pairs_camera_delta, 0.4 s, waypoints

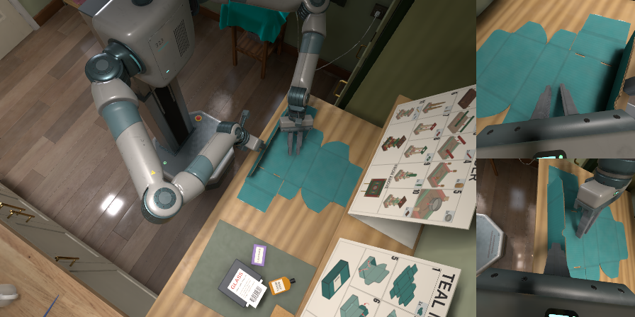R 101 -54 1186, 51 14 85, 74 42 -52, 0. L 242 -30 1224, 6 79 61, -100 8 -1, 23. Base. Camera 2053, -1 -36 -93

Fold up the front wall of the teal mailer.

R: position x=+30 y=+31 z=+27 rotation rx=+3.6 ry=+3.0 rz=-0.7 | L: position x=-3 y=+0 z=+14 rotation rx=+1.7 ry=-0.4 rz=+0.4 grip=+1 | base forward=+0 left=+0 turn_left=+0.0
